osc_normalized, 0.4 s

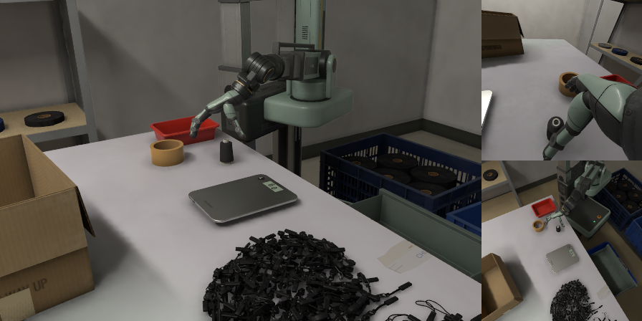R 149 -647 837, 24 -38 -89, -85 -53 0, 96, tips 15 -24 116, 21 119 116, 4 120 117, -12 121 113. Camera 1013 -1542 1269, -61 70 -38, 76 65 -3

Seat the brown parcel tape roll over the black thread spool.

[-0.457, -0.190, 0.069, 0.004, 0.012, 0.141, -1.00, 0.001, -0.005, -0.002, 0.000, -0.019, 0.010, 0.000, -0.015, 0.010, 0.000, 0.000, 0.000]
